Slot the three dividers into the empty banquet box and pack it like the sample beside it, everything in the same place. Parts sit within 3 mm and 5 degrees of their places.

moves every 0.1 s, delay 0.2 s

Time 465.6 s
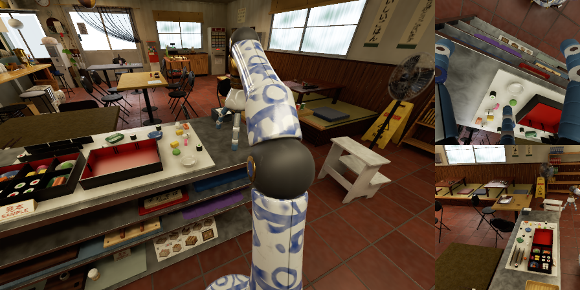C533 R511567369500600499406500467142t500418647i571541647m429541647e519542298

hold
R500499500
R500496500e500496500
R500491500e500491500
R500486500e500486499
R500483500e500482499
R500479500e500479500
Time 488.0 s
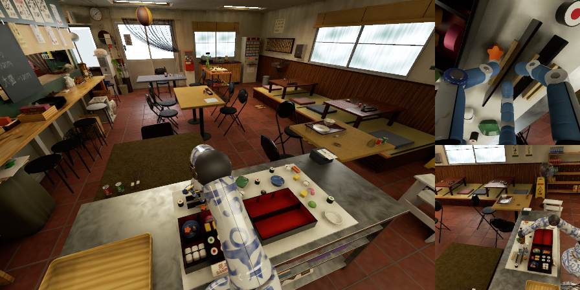C533 R472677393501600499469501595026t500479646i518510646m482511647e492570329

R496505504501500501500
R492510507
R494516505
R498519502
R500516500
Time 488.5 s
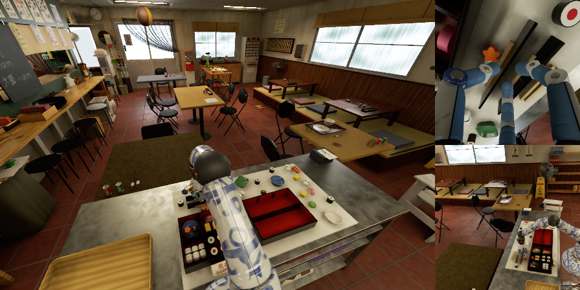C533 R471679395500600500469500595026t500479646i518510646m482511647e491572330

R500511500
R500506500
hold
hold
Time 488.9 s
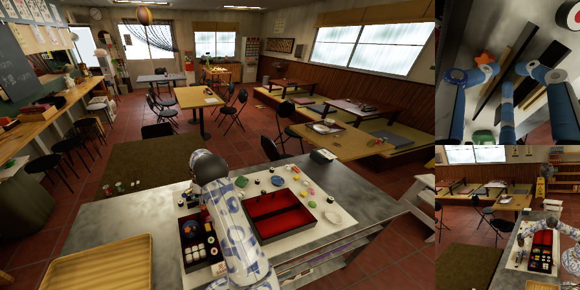C533 R470686395500600500469500595026t500479646i518510646m482511647e490576332

Rt500502500i498499500m502499500
Rt500504500i496498500m504497500
Rt500504500
Rt500504500i496498500m504497500
Rt500504500i496497500m505498500
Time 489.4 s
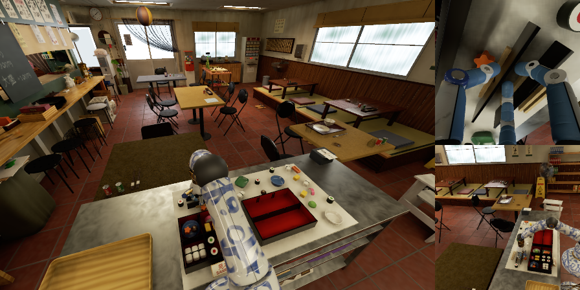C533 R470687396500600500469500595021t500482646i516509647m484509647e490576332

Rt500504500i496497500m505498500
Rt500504500i496497500m505498500
Rt500504500i495498500m505497500
Rt500499500i495497500m505497500
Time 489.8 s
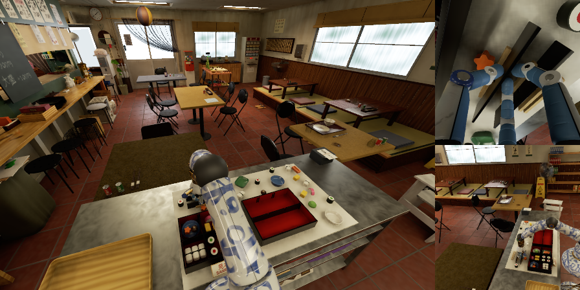C533 R470687396500600500469500595011t500486646i512507647m489507647e490576332

Rt500499500i495497500m500499500
Ri495496499
Rt500505498i497498497m505497497
Rt500510496i493495495m511494494
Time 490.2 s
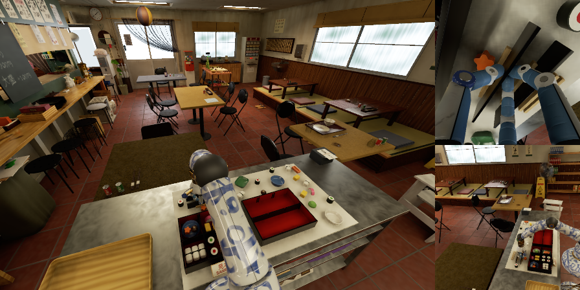C533 R470686396500600500469500595006t500486647i507505648m492505647e490576332

Rt500514493i489493491m516491490
Rt500512494i488492492m513491492
Rm512491492
hold
